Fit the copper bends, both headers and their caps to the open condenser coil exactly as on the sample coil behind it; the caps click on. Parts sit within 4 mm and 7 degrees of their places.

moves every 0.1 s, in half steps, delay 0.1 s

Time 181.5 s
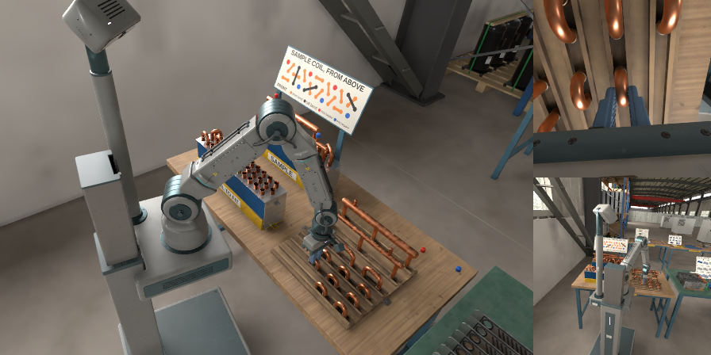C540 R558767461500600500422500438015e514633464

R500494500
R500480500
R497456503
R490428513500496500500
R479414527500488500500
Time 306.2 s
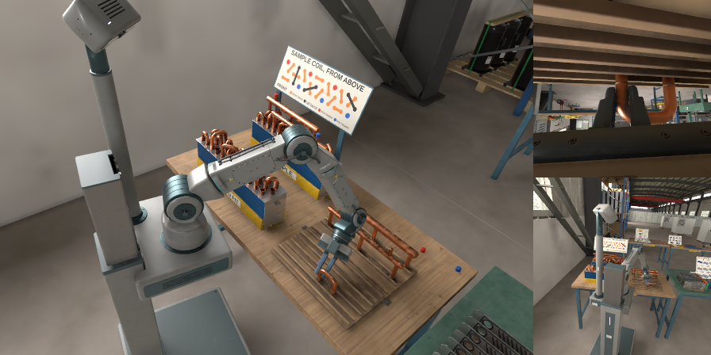C540 R560768445453563438582504442015e533662482

hold
R500504500
R499504498
hold
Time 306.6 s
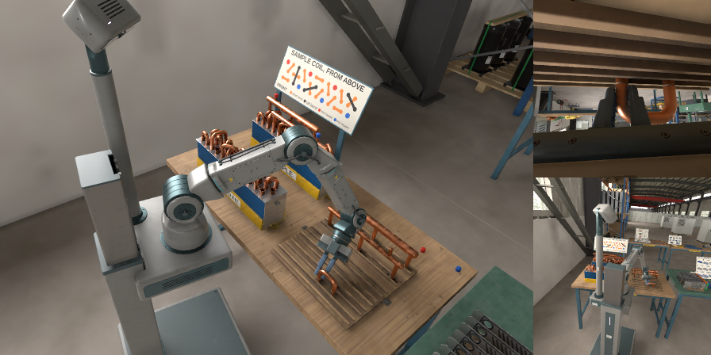C540 R560769445453563438582504442015e533663482

R500500500
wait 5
R500500500500500500519
hold
hold
hold
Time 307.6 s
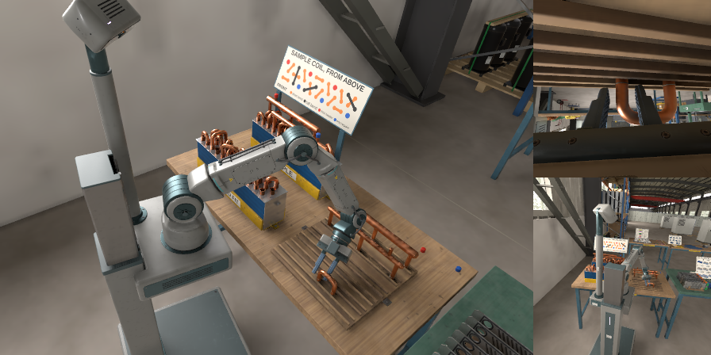C540 R560770445453563438582504442034e533663482

hold
R505494507
R512482517
R518470527502506499500
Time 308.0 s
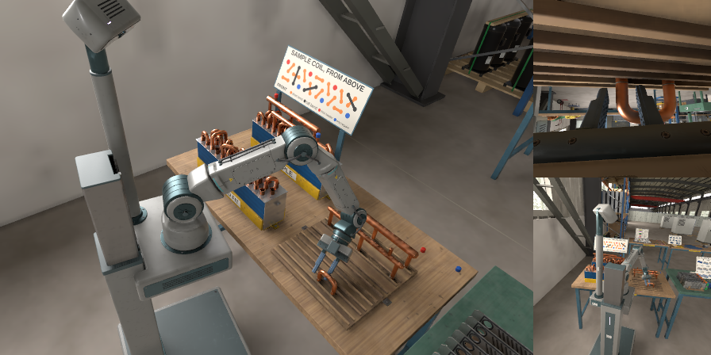C540 R561769446453563438582504442034e533663482

R523458534505514496500
R520460531508522492500
R510468524510528489500
R502478514510534489500
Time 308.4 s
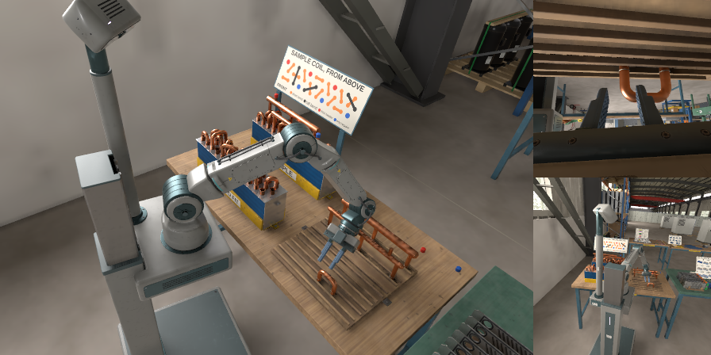C540 R565761452449567446575503434034e532660482

R500480509510536489500
R499480507510536487500
R499480507509536485500
R501480506509538485500
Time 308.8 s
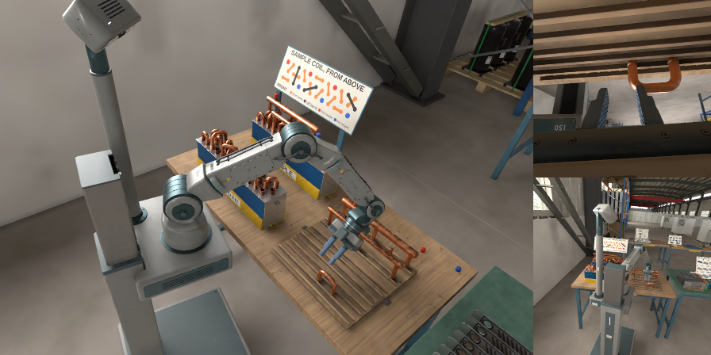C540 R565757454445575465557503418034e531656476

R501480506508538483500
R501480506506536484500
R501478506506536484500
R502480506504534485500
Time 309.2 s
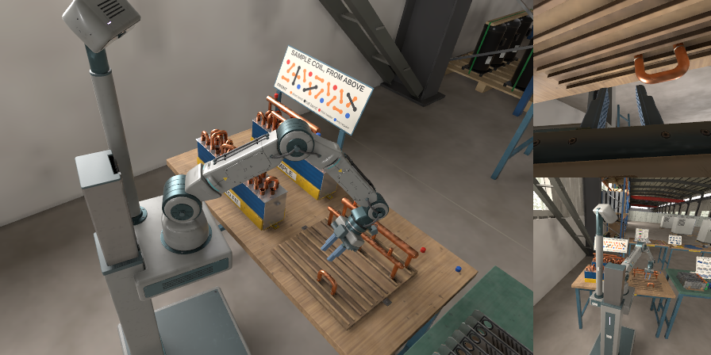C540 R565753455447583483534502406034e528650470

R503480503502534484500
R501482502503530486500
R502484499501526487500
R500488496502524488500
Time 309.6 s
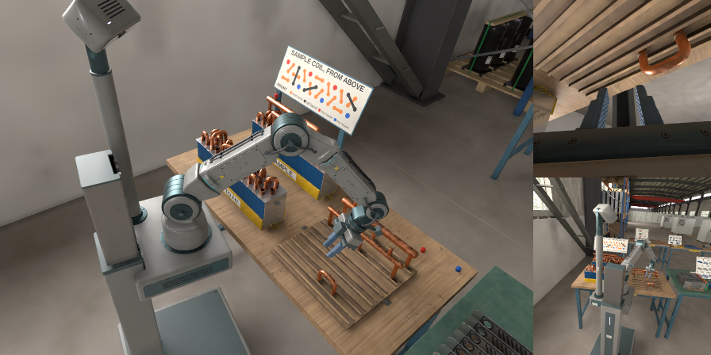C540 R565749456453588496512502401034e524644467

R501490497500522489500
R501492493500522489500
R500492491500522489500
R501494487500524489500
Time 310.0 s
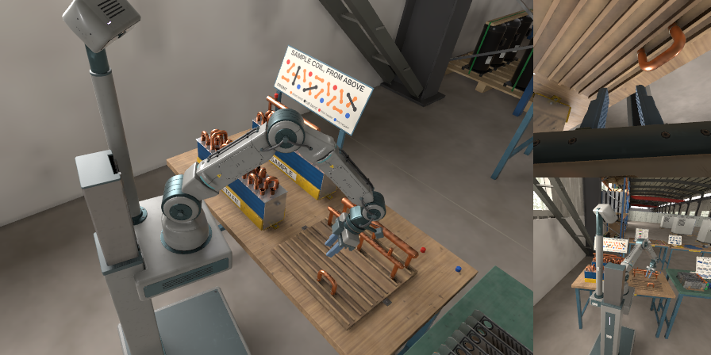C540 R566747455461592503496502400034e521639465

R500496485497526488500
R501500482496530486500
R500502480495532485500
R499500478495534485500
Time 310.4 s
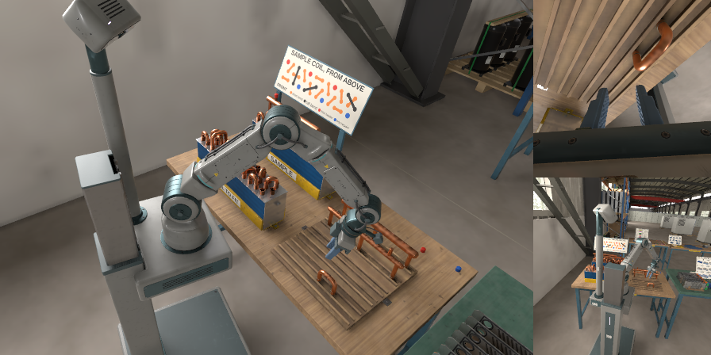C540 R566746452470595508476501403034e518636463

R499500478494536485500
R501500478491536484500
R500502476491536484500
R501502478492532486500
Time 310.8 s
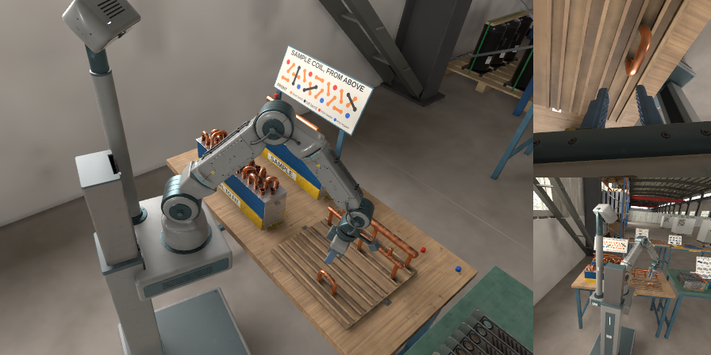C540 R566747447483598510453500412034e514632462

R499502478491530489500
R501502482492528491500
R500504485492524491500
R500508485492522492500
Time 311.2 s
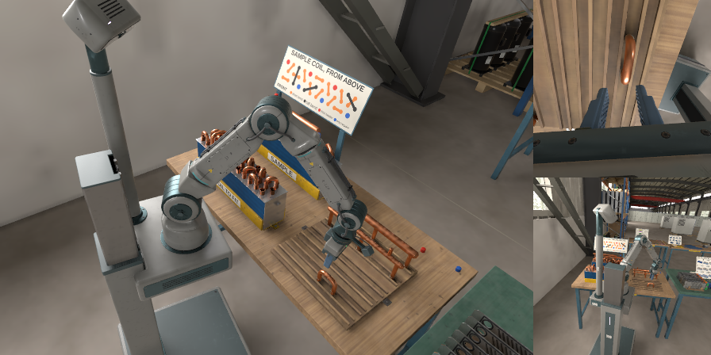C540 R566747443493600507435500424034e511629462

R499510487492520492500
R500518489492520492500
R501528493493520494500
R501534493494516496500
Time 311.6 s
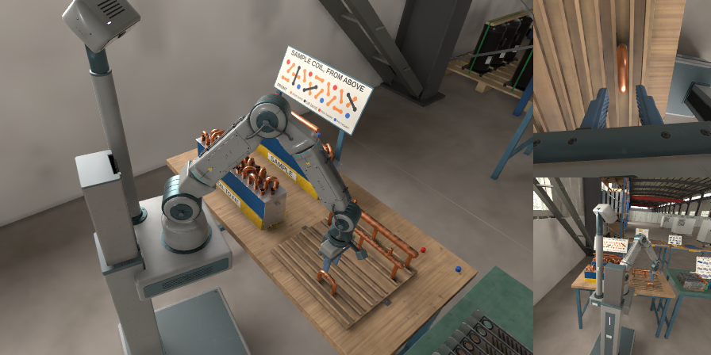C540 R566750440499600502425500434034e510629464

R501532497
R498520501
R498510501
hold
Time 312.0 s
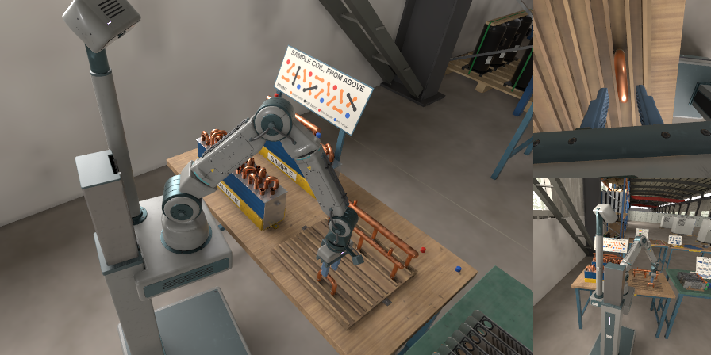C540 R566755440500600500421500438034e513631465

hold
R502500499500500500494
R502508499500498500500
R502520499
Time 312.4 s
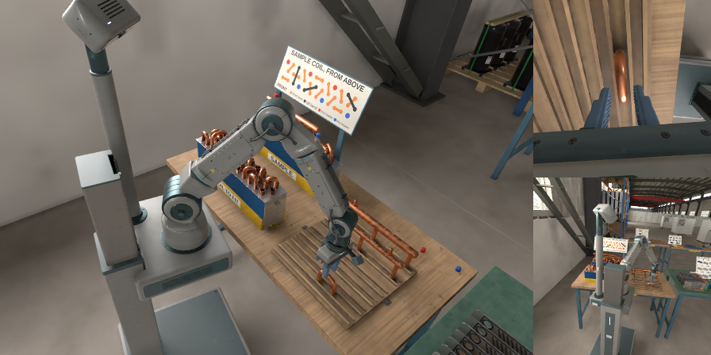C540 R566756440500600500421500438028e513631465

R502530499501496497500
R502532499501496497500
R499526498
R502516499500498500500
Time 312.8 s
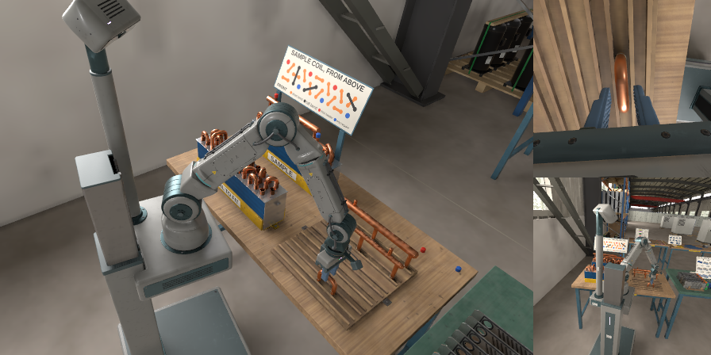C540 R567762439501600500423501436028e516634463

hold
R500502500
hold
hold
R500500500500500500472
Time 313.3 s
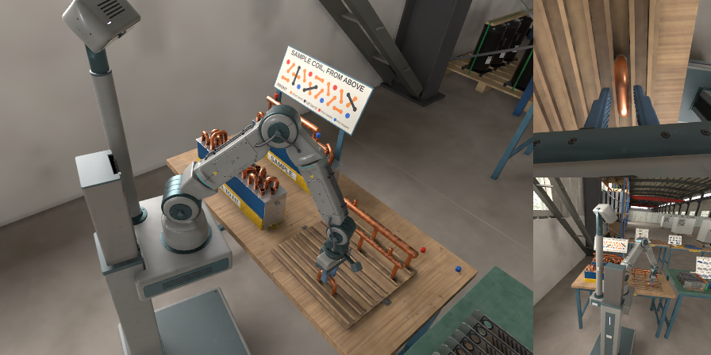C540 R567763439501600500423501436028e517635463

hold
hold
hold
R500498500
R500484500
